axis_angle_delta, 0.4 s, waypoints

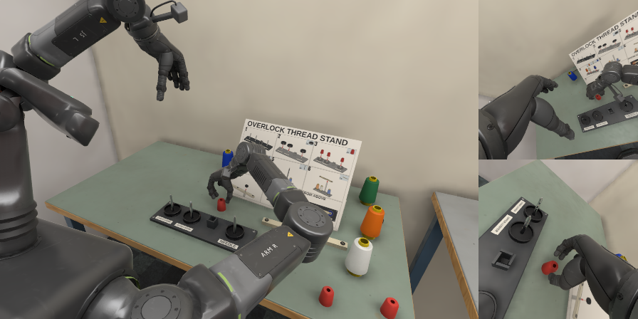R 623 -83 792, 0 0 -100, 26 97 0, 39, tips 15 20 124, 23 74 125, 6 73 125, -10 40 66, -22 39 60. L 517 -6 1180, 0 0 -100, -100 0 0, 96, tips 15 12 123, 21 -106 124, 4 -106 125, -13 -107 122, -28 -104 102. Base. Camera -48 -371 1333, 84 28 -47, 32 -95 1

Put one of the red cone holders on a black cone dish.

right position: 0.1 0.0 -2.2; rotation: 0.04 -0.73 -0.69 0.1; gripper: 2.7; thumb: 0.0 0.5 0.0; index: 0.0 -0.7 0.0; middle: 0.0 -0.8 0.0; ring: 0.0 0.0 0.0; little: 0.0 0.0 0.0
left rotation: -0.68 -0.70 0.19 0.1
